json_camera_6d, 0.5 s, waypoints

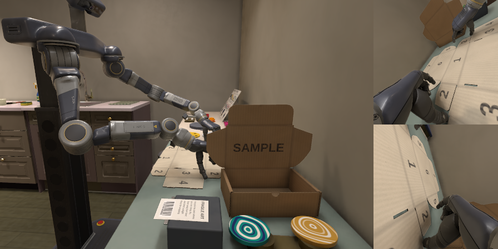R 109 173 778, 39 89 -22, 88 -30 36, 55, tips 15 -1 124, 15 95 125, 6 44 75, -10 40 66, -22 39 60. L 139 101 1099, 18 98 -1, -60 12 79, 53, tips 15 0 125, 16 -94 125, 6 -44 75, -10 -40 66, -21 -39 59. Base. Camera 357, -1 -98 -21
{"right": {"position": [0.109, 0.173, 0.778], "rotation": [-0.252, 0.334, 0.908, 0.884, -0.303, 0.357], "gripper": 0.055, "thumb": [0.015, -0.001, 0.124], "index": [0.015, 0.095, 0.125], "middle": [0.006, 0.044, 0.075], "ring": [-0.010, 0.040, 0.066], "little": [-0.022, 0.039, 0.060]}, "left": {"position": [0.139, 0.101, 1.099], "rotation": [-0.782, 0.138, -0.608, -0.597, 0.115, 0.794], "gripper": 0.053, "thumb": [0.015, 0.000, 0.125], "index": [0.016, -0.094, 0.125], "middle": [0.006, -0.044, 0.075], "ring": [-0.010, -0.040, 0.066], "little": [-0.021, -0.039, 0.059]}, "base": [0.000, 0.000, 0.000]}

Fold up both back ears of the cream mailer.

{"right": {"position": [0.078, 0.170, 0.800], "rotation": [-0.251, 0.331, 0.910, 0.885, -0.303, 0.354], "gripper": 0.055, "thumb": [0.018, 0.000, 0.124], "index": [0.015, 0.092, 0.125], "middle": [0.007, 0.044, 0.074], "ring": [-0.010, 0.040, 0.066], "little": [-0.021, 0.039, 0.060]}, "left": {"position": [0.108, 0.098, 1.120], "rotation": [-0.783, 0.136, -0.607, -0.596, 0.115, 0.794], "gripper": 0.056, "thumb": [0.016, 0.002, 0.124], "index": [0.016, -0.092, 0.124], "middle": [0.005, -0.044, 0.074], "ring": [-0.010, -0.040, 0.067], "little": [-0.021, -0.040, 0.059]}, "base": [0.000, 0.000, 0.000]}
